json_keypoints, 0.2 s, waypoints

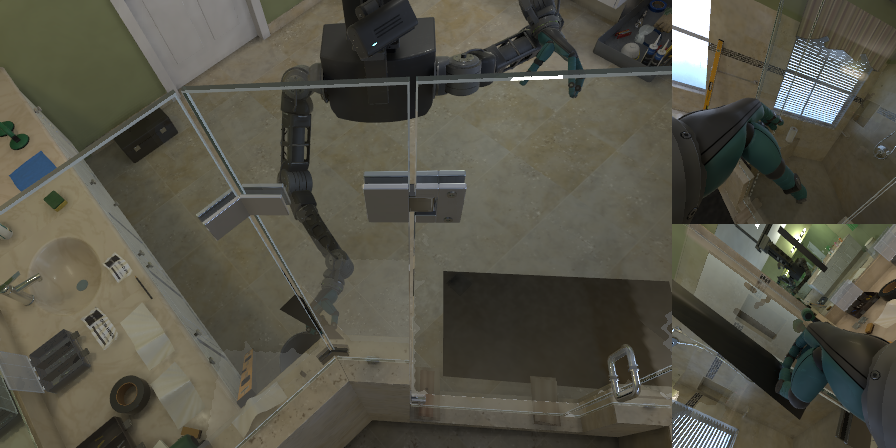R 785 -135 1383, 92 39 0, 39 -92 -1, 0, tips 18 39 104, 20 51 104, 7 45 63, -10 43 55. L 245 426 1736, 76 -33 -56, -49 -86 -16, 96, tips 15 12 123, 21 -106 124, 4 -106 125, -13 -107 122. Base. Camera 1122 91 2668, -46 -15 -87, -7 99 -14
{"right": {"points": [674.8, -181.8, 1382.6, 781.6, -126.2, 1382.8, 789.3, -144.6, 1382.7], "thumb": [17.9, 38.6, 104.3], "index": [19.8, 51.1, 103.8], "middle": [6.5, 44.6, 62.8], "ring": [-10.3, 43.0, 55.4]}, "left": {"points": [153.4, 465.9, 1802.7, 216.8, 376.4, 1726.9, 273.2, 476.2, 1745.1], "thumb": [15.0, 12.0, 123.1], "index": [21.1, -105.6, 124.2], "middle": [4.0, -106.2, 125.3], "ring": [-12.6, -106.9, 121.5]}, "base": [0.0, 0.0, 0.000]}

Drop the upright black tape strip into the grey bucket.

{"right": {"points": [673.9, -182.2, 1383.5, 780.7, -126.6, 1383.8, 788.4, -145.0, 1383.7], "thumb": [20.9, 57.5, 92.1], "index": [22.8, 35.1, 94.8], "middle": [6.5, 44.6, 62.7], "ring": [-10.3, 43.1, 55.3]}, "left": {"points": [153.9, 466.0, 1803.0, 217.3, 376.5, 1727.2, 273.7, 476.3, 1745.5]}, "base": [0.0, 0.1, 0.001]}
